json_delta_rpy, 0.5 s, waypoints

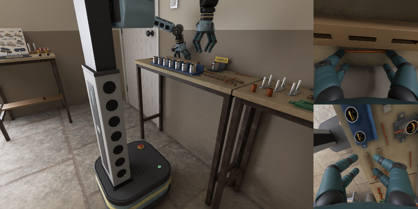R 384 -174 961, 0 1 -100, 94 -33 -1, 32, tips 19 -24 131, 19 24 131, -19 24 131, -19 -24 131. L 574 172 839, 30 2 -96, -6 100 0, 93, tips 18 54 131, 19 -55 131, -19 -50 132, -19 52 131. Base. Camera -314 -755 1063, 51 74 -43, 82 -57 -1

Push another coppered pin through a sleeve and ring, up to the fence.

{"right": {"position": {"x": 0.1, "y": 0.2, "z": 0.0}, "rotation": {"roll": -0.1, "pitch": 0.0, "yaw": 0.0}, "thumb": {"thumb_x": 0.0, "thumb_y": 0.5, "thumb_z": -0.1}, "index": {"index_x": 0.0, "index_y": -0.7, "index_z": -0.1}, "middle": {"middle_x": 0.0, "middle_y": 0.1, "middle_z": -0.1}, "ring": {"ring_x": 0.0, "ring_y": -0.1, "ring_z": -0.1}}, "left": {"position": {"x": -5.8, "y": 95.8, "z": -0.7}, "rotation": {"roll": 0.1, "pitch": 0.1, "yaw": 0.0}, "grip": 0.70, "thumb": {"thumb_x": 0.2, "thumb_y": -1.7, "thumb_z": 0.7}, "index": {"index_x": 0.0, "index_y": 3.7, "index_z": 0.7}, "middle": {"middle_x": 0.0, "middle_y": -0.9, "middle_z": 0.4}, "ring": {"ring_x": 0.0, "ring_y": 0.1, "ring_z": -0.1}}, "base": {"forward": 0.0, "left": -0.2, "turn_left": 0.0}}
